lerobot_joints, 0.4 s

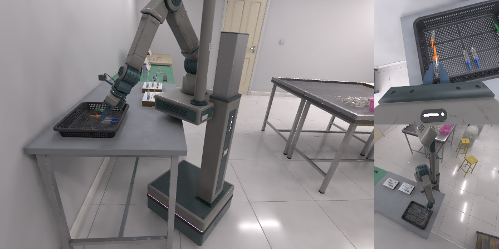R joints -91 37 -4 116 105 -24 -56, 174 521 96, 43 31 -85, 57 -82 -2, 13. Torso joints 546. Base. Camera -587 969 465, 52 -74 -43, -80 -60 8
{"j1.pos": -90.9, "j2.pos": 36.7, "j3.pos": -3.8, "j4.pos": 116.1, "j5.pos": 104.6, "j6.pos": -23.6, "j7.pos": -56.1, "grip.pos": 11, "t1.pos": 546.4, "forward.pos": 0.0, "left.pos": 0.0, "turn_left.pos": 0.0}

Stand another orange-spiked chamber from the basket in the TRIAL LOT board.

{"j1.pos": -89.4, "j2.pos": 31.7, "j3.pos": -9.7, "j4.pos": 123.2, "j5.pos": 96.0, "j6.pos": -14.7, "j7.pos": -48.2, "grip.pos": 8, "t1.pos": 546.5, "forward.pos": 0.0, "left.pos": 0.1, "turn_left.pos": 0.0}
